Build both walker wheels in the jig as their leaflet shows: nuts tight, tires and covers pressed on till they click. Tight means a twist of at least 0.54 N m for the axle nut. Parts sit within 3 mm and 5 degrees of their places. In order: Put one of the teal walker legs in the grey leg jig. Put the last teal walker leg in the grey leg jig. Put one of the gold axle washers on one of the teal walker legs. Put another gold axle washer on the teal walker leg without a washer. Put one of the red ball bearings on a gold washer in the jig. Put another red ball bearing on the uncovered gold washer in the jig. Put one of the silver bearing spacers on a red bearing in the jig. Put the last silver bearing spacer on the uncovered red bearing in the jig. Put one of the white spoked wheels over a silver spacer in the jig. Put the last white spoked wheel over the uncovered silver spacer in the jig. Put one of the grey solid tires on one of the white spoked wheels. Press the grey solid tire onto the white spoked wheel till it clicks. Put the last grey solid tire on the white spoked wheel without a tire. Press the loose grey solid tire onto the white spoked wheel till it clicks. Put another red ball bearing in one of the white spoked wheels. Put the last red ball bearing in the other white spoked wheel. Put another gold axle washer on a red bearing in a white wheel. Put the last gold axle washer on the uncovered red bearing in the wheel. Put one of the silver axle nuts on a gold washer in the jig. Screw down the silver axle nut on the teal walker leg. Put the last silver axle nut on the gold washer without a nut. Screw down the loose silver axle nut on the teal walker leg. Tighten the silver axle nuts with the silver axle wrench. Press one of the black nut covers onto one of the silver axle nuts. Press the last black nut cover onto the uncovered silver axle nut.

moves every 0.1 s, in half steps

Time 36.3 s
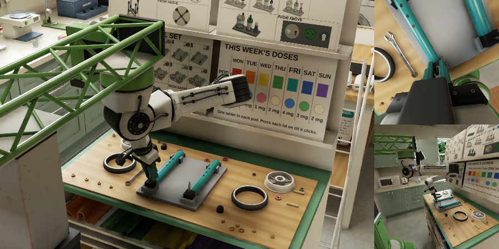C528 R470749611520596520570500429016e535662603

R500508500500500500514
hold
hold
hold
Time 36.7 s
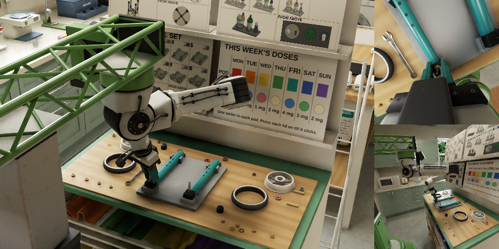C528 R470750611520596520570500429027e535663603

hold
hold
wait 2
R500476500
R501446499
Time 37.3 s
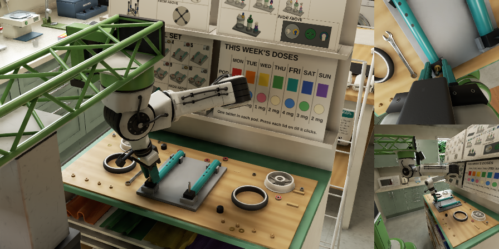C528 R470749611520596520570500429030e535661603

R507416499501502501500e516436482
R521404496500504503500e526418455
R558430491497510506500e554418398
R595468486496516510500
